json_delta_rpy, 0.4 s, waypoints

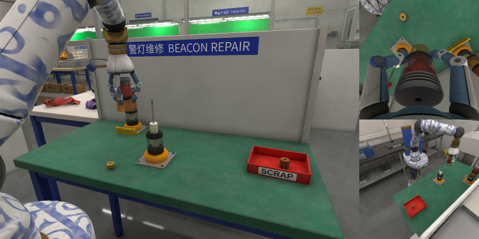R 536 182 214, 0 0 -100, 87 49 0, 51, tips 0 -33 146, 30 17 146, -29 17 146. Base. Camera 18 -374 389, 80 51 -33, 53 -85 -3

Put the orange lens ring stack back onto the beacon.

{"arm": {"position": {"x": 12.5, "y": -89.2, "z": 66.1}, "rotation": {"roll": -0.3, "pitch": 0.3, "yaw": 1.9}, "grip": 0.26, "thumb": {"thumb_x": 0.0, "thumb_y": 9.3, "thumb_z": -2.6}, "index": {"index_x": -13.1, "index_y": -7.1, "index_z": -4.4}, "middle": {"middle_x": 13.0, "middle_y": -7.3, "middle_z": -4.4}}, "base": {"forward": -0.2, "left": 0.1, "turn_left": 0.0}}
